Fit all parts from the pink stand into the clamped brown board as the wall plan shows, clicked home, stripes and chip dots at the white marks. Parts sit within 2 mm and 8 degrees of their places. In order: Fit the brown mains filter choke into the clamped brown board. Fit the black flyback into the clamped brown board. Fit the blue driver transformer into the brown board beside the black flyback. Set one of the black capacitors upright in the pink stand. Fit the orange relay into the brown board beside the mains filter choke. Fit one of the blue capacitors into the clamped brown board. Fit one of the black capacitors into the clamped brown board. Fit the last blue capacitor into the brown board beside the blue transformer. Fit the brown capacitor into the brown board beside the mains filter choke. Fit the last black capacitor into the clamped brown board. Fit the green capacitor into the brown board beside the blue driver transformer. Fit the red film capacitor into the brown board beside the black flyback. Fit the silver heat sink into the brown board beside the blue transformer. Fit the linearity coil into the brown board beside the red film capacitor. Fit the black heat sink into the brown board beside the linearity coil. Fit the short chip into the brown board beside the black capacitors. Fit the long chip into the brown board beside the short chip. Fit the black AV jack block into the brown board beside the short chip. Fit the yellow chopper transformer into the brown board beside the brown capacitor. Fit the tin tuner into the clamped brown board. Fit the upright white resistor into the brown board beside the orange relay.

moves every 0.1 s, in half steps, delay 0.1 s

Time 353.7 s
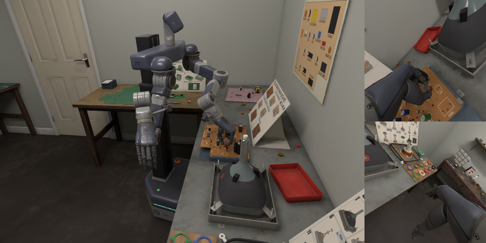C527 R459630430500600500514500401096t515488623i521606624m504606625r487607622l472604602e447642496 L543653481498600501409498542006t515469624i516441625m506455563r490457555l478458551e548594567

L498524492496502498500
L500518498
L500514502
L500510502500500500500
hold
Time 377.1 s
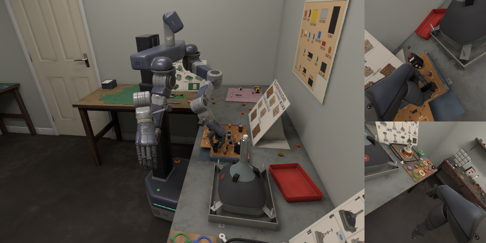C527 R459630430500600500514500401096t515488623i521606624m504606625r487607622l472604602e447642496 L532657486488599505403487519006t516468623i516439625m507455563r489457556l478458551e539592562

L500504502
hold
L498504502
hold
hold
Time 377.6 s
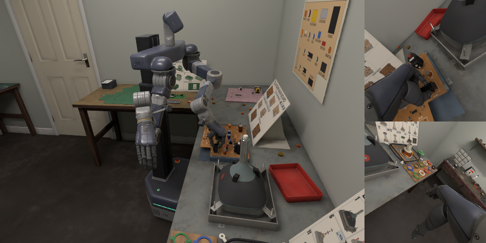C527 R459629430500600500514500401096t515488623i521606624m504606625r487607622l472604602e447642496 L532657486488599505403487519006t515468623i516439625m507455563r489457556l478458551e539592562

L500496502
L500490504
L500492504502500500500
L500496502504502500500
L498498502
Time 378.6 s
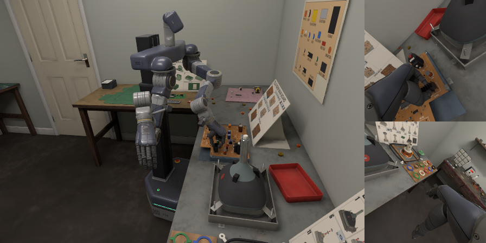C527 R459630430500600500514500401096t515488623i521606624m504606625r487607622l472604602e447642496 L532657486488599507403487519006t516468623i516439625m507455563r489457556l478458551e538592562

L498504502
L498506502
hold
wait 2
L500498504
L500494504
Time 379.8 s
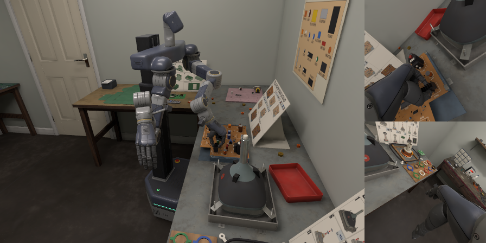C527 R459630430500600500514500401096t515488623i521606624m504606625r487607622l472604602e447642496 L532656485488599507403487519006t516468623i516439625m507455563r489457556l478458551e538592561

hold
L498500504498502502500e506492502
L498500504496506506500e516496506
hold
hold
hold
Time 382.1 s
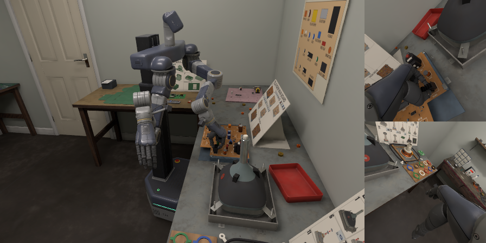C527 R459629430500600500514500401096t515488623i521606624m504606625r487607622l472604602e447642496 L532658485486599505404485522005t515467623i516440625m507455563r489457556l478458551e539593562

L500524504
hold
hold
L500520504
L500512504
L500502504
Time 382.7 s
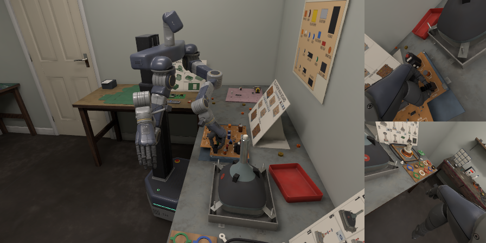C527 R459630430500600500514500401096t515488623i521606624m504606625r487607622l472604602e447642496 L532659485486599505404485522005t515467623i516440625m507455562r489457556l478458551e539593562

L500502504500500500500
hold
hold
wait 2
L500498502
L500496502
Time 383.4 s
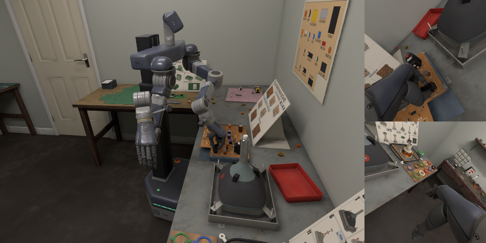C527 R459629430500600500514500401096t515488623i521606624m504606625r487607622l472604602e447642496 L532659485486599505404485522005t515467623i516440625m507455562r489457556l478458551e540593563

L498494502
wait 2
Lt502478492i504522491
Lt500501500i500501500
Lt500501500i500499500
Lt500502500i500498500
L500498504t500503499i500497499
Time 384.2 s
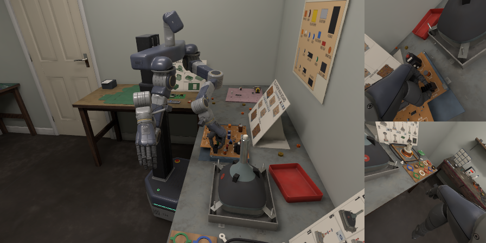C527 R459629430500600500514500401096t515488623i521606624m504606625r487607622l472604602e447642496 L532658485486599505404485522008t515470623i515437625m507455562r489457556l478458551e540593563

Lt500506500i500495500m500500502r500501502l500501501
Lt500505501i500495500m500501507r501503503l501502505
Lm499502508r500502506l500501503
Lm499501507r500501504l501501505
Lm499500505r500500503l501501504
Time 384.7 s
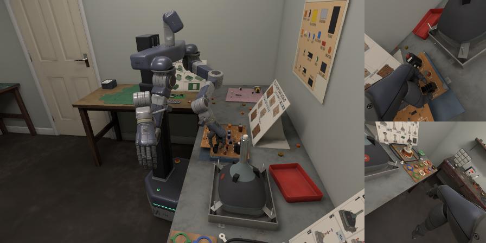C527 R459630430500600500514500401096t515488623i521606624m504606625r487607622l472604602e447642496 L532658485486599505404485522016t515476624i515431625m506457570r490460561l478459555e540593563

L500490504m500500502r500500502
L502474508m500499502r500500502l500501502
L512466526r500500502e534478515
L527472554500498500500r500500502l500500501
L539480577500498498500m500500501r500500502
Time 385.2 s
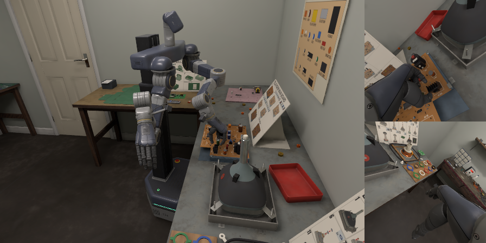C527 R459630430500600500514500401096t515488623i521606624m504606625r487607622l472604602e447642496 L534653489486599505404485522017t515476624i515431625m506456573r490460564l478461559e544590564

L544486591500498498500
L548490597e579498571
L548494599500498498500e573496577
L548496599500496498500e565498581
L548498599e555500581
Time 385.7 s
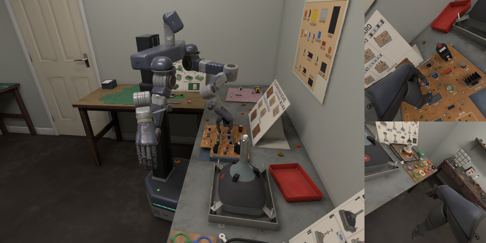C527 R459630430500600500514500401096t515488623i521606624m504606625r487607622l472604602e447642496 L547650514488599503403488520017t515476624i515431625m506457574r490460566l478461559e566589582

L548498597502498498500e549500585
L548498597e542500591
L548500597500498498500e536494595
L548502599e530492603
L548500597502498498500e522496604
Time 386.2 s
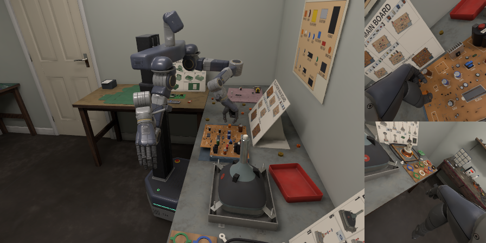C527 R459630430500600500514500401096t515488623i521606624m504606625r487607622l472604602e447642496 L561650541490599503402489518017t515476624i515431625m506457574r490460566l478461559e579588608

L548500597502496498500e514490606
L548502597e504490610
L548502597500498498500e496486618
L548502597500498498500e484484614
L548502597500498498500e474482618
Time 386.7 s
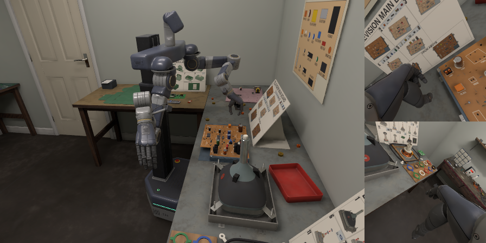C527 R459630430500600500514500401096t515488623i521606624m504606625r487607622l472604602e447642496 L574650567491600503402491516017t515476624i515431625m506457574r490460566l478461559e582586639

L548502597500498498500e462486613
L548502597500498498500e452482611
L548504597500498498500e444476603
L546504595498496498500e436480595
L546504595e430480587
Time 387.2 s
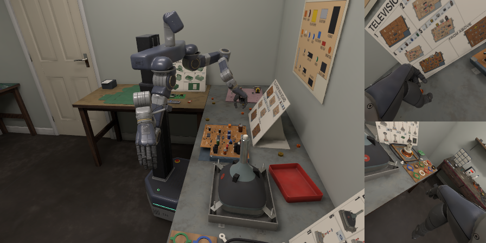C527 R459629430500600500514500401096t515488623i521606624m504606625r487607622l472604602e447642496 L588652594493600503401492514017t515476624i515431625m506457574r490460566l478461559e570580671

L548504597500498498500e429482575
L548506597500498496500e431480561
L548506595e433480553
L548504597500498498500e437482543
L548504597500496498500e445482533
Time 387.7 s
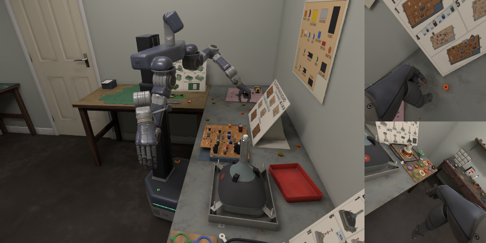C527 R459629430500600500514500401096t515488623i521606624m504606625r487607622l472604602e447642496 L602653620494600502401494512017t515476624i515431625m506457574r490460566l478461559e551575690

L548506595e456484523
L548506595498498496500e460486519
L548506595e470488513
L546506595500498498500e478490510
L546506595500496498500e486496506
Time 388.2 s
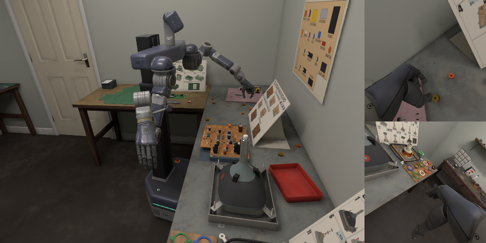C527 R459629430500600500514500401096t515488623i521606624m504606625r487607622l472604602e447642496 L616655647496600501401496510017t515476624i515431625m506457574r490460566l478461559e539570697

L548508597e492502504
L548508595500498496500e496516504
L546508595500498496500e494530506
L546508595500498498500e498542504
L546510595500498498500e506552502
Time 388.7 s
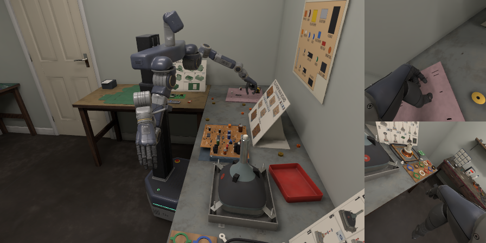C527 R459629430500600500514500401096t515488623i521606624m504606625r487607622l472604602e447642496 L629658673498600501400498507017t515476624i515431625m506457574r490460566l478461559e536573698

L544512589e514554494
L541512581500498498500e516554490
L533512567e522542486
L525510552e518530486
L517510536502500496500e516522488
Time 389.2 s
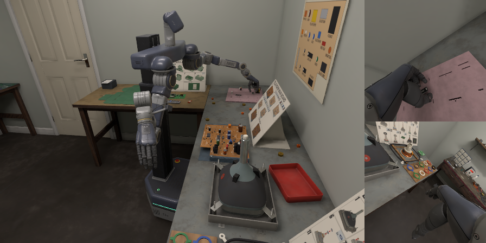C527 R460629430500600500514500401096t515488623i521606624m504606625r487607622l472604602e447642496 L641661695499600499400499506017t515476624i515431625m506457574r490460566l478461559e540588696

L510514520
L504510512
hold
hold
L498498500
hold
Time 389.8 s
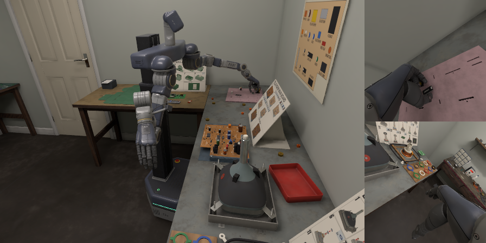C527 R460629430500600500514500401096t515488623i521606624m504606625r487607622l472604602e447642496 L643664699500600500400500506017t515476624i515431625m506457574r490460566l478461559e543592694

hold
hold
hold
L498498498
L498498496
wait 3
L498504500
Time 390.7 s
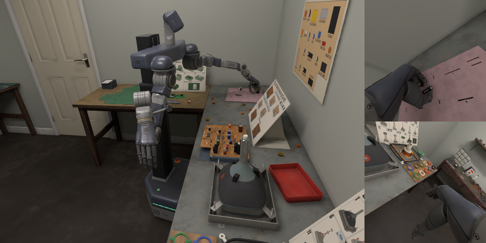C527 R459629430500600500514500401096t515488623i521606624m504606625r487607622l472604602e447642496 L643664699500600500400500506017t515476624i515431625m506457574r490460566l478461559e543592694

L498510500
L498512500
L498512500
L498510500
L498508500
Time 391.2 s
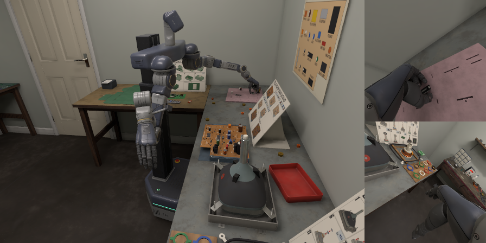C527 R460629430500600500514500401096t515488623i521606624m504606625r487607622l472604602e447642496 L643667699500600500400500506017t515476624i515431625m506457574r490460566l478461559e543594694

hold
hold
Lt500495499i500504499
Lt501490498i501509498m500500497r500500497l501500497
Lt501492499i501508499
Lm500500497r500500497
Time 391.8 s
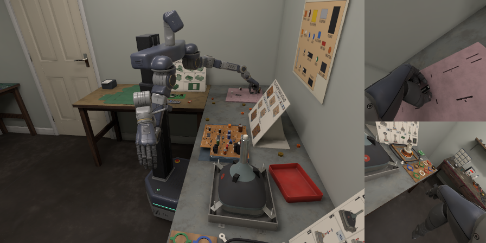C527 R459629430500600500514500401096t515488623i521606624m504606625r487607622l472604602e447642496 L643668699500600500400500506010t515471623i516435624m506457573r490460565l479461559e543595694

Lt500503502i499497502m500500503r500500502l500500502
Lt499501502i499499502
L500500500t499499501i499500501
Lt500495500i500504500
Lt500494500i500505500
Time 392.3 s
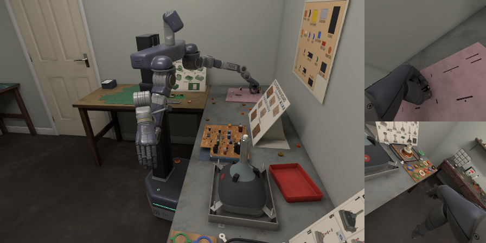C527 R459629430500600500514500401096t515488623i521606624m504606625r487607622l472604602e447642496 L643668699500600500400500506006t515469625i516438625m506457574r490460565l479461559e543595694

hold
Lt500497499i500503499m500500499
Lt500492497i501507497m500500497r500499498l500500498
Lt501491497i502508497r500500497l501500497
Lt501490497i502509497m500500497r500500497
Lm500500497r500500497l501499497
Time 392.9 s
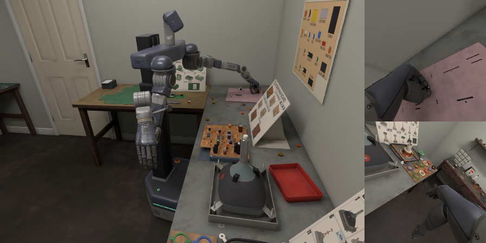C527 R459629430500600500514500401096t515488623i521606624m504606625r487607622l472604602e447642496 L643668699500600500400500506002t515466624i516441625m506457572r490460563l479461557e543595693

Lm500500497r500500497
L498500500
L498496500m500500497r500500497l500500498
L498490500
L498480502m500500497r500499497l500500498
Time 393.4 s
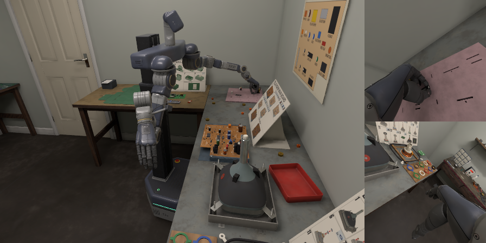C527 R460629430500600500514500401096t515488623i521606624m504606625r487607622l472604602e447642496 L643668699500600500400500506002t515465624i516441625m506456568r490460559l479460554e543594693

L498470500
L498464500m500500497l500499499
L498464500r499499499l500499499
L498478500
L498492500m500499499r500499499l500499499
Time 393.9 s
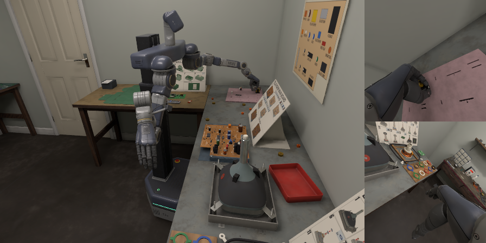C527 R459629430500600500514500401096t515488623i521606624m504606625r487607622l472604602e447642496 L643660699500600500400500506002t515465624i516441625m506456564r490459557l478459552e542590695

L498498500
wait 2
L486490482500510500500e490490508
L473482462500520500500e480484514
L457480441500532500500e468492517
L447482425500542500500e460498517
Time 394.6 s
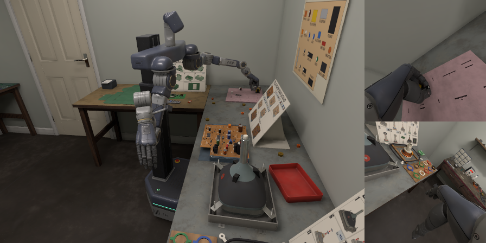C527 R460629430500600500514500401096t515488623i521606624m504606625r487607622l472604602e447642496 L640658695500600500401500513002t515465624i516441625m507455563r490458556l478458551e539588697

L441486417498546500500e462504515
L440486413498548500500e468506511
L438490411498550502500e474508508
L438490411498550502500e480506506
L438492411498550500500e484510504
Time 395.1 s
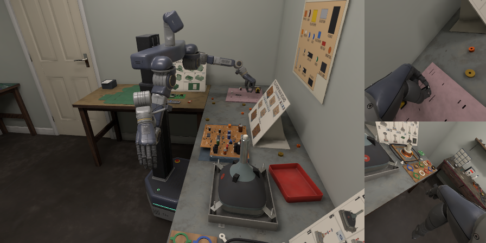C527 R459629430500600500514500401096t515488623i521606624m504606625r487607622l472604602e447642496 L625654672500600500416500554002t515465624i516441625m507455563r490458556l478458551e529588701

L438492411500550500500e490508502
L438492411500550500500e498506500
L438494411498550502500t502491497r499499500e504508498
L438494411498550502500e512504496
L440494413498550500500e518502494
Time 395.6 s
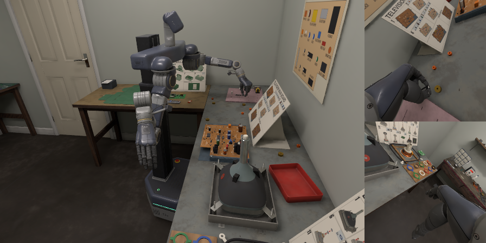C527 R459629430500600500514500401096t515488623i521606624m504606625r487607622l472604602e447642496 L608652648500600500450500587002t515465624i516441625m507455563r490458556l478458551e527590701

L438494413500548500500e526504490
L438496413500548502500e532504489
L438496411498550502500e540506485
L438496411498550502500e548508479
L438496413500548500500e554502475
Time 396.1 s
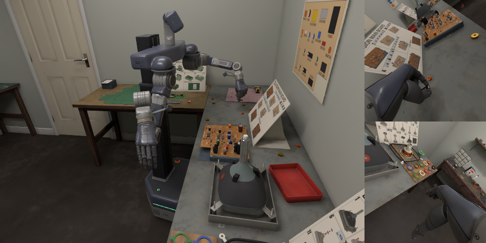C527 R459629430500600500514500401096t515488623i521606624m504606625r487607622l472604602e447642496 L591651623500600500495500600002t516465624i516441625m507455563r490457556l478458551e535591698

L440496413500548500500e563502467
L438498413500550500500e569508457
L438498413498550500500e573506447
L440498413498548500500e575504439
L440498413500548500500e577506427
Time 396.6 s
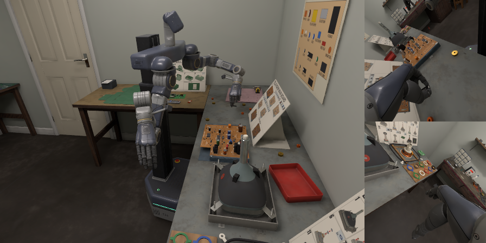C527 R459629430500600500514500401096t515488623i521606624m504606625r487607622l472604602e447642496 L574651598500600500542500591002t516465624i516441625m507455563r490457556l478458551e553592688

L438500413500548502500e576510415
L438500413498548502500e572508401
L438500413498548500500e564508395
L438500413498548500500e556508383
L440502415498550500500e546506373
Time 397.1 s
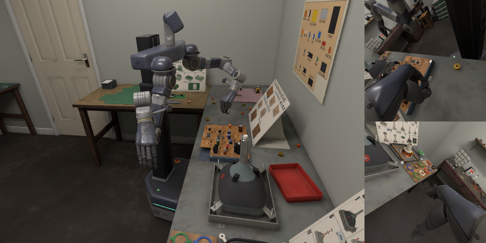C527 R459629430500600500514500401096t515488623i521606624m504606625r487607622l472604602e447642496 L557651574500600500578500562002t516465624i516441625m507455563r490457556l478458551e573593663

L440504413498550500500e532510365
L438504413498548500500e518508360
L438506415500548500500e505504358
L439506417500548500500e489506358
L441508419498546500500e474504364
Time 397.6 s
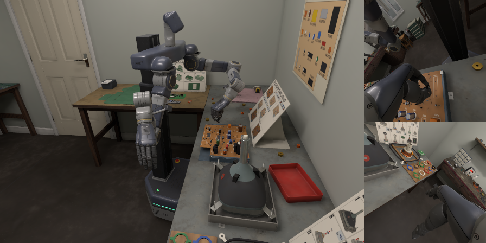C527 R459630430500600500514500401096t515488623i521606624m504606625r487607622l472604602e447642496 L541652549499600501598500519002t516465624i516441625m507455563r490457556l478458551e581595625

L449512433498540500500e468504387
L461512447498530500500e468502411
L471514463498522500500
L480514476498516500500
L488516488
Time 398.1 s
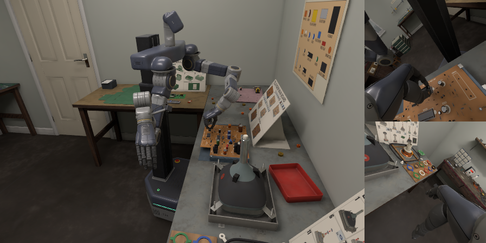C527 R459630430500600500514500401096t515488623i521606624m504606625r487607622l472604602e447642496 L528656531499600500599501485002t516465624i516441625m507455563r490457556l478458551e573596596

L496518496498502498500
L500514500
L500510502
hold
hold
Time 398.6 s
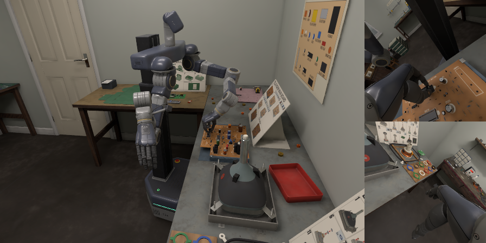C527 R459630430500600500514500401096t515488623i521606624m504606625r487607622l472604602e447642496 L527660529500600500598500481002t516465624i516441625m507455563r490457556l478458551e571598593

hold
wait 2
L500500504
hold
L498498504
L498498504
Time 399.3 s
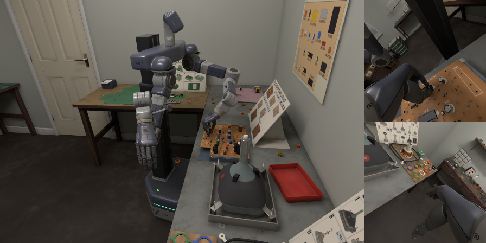C527 R459630430500600500514500401096t515488623i521606624m504606625r487607622l472604602e447642496 L527660529500600500598500481002t516465624i516441625m507455563r490457556l478458551e571598594

hold
hold
L500502502500502502500
L500504502500504502500
L498504502
hold
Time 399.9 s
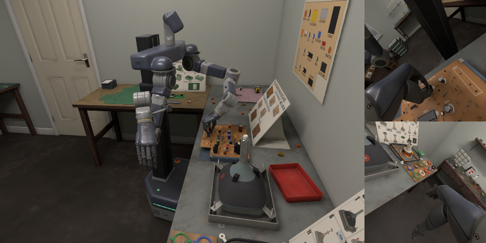C527 R459630430500600500514500401096t515488623i521606624m504606625r487607622l472604602e447642496 L527661530499600500598501480002t516465624i516441625m507455563r490457556l478458551e571599594

L500502502
L500504502
L500506502
L500506502
hold
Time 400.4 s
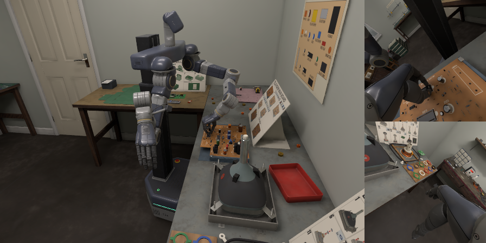C527 R459630430500600500514500401096t515488623i521606624m504606625r487607622l472604602e447642496 L527662530499600500598501480002t516465624i516441625m507455563r490457556l478458551e571600593

hold
hold
L500498502
L500494502
L500494502
L498494502
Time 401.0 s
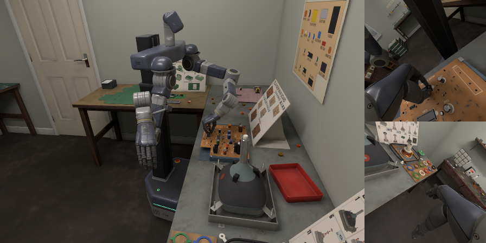C527 R459630430500600500514500401096t515488623i521606624m504606625r487607622l472604602e447642496 L527661530499600500598501480002t516465624i516441625m507455563r490457556l478458551e571600593

hold
L500498500500498500500
hold
hold
L498502504
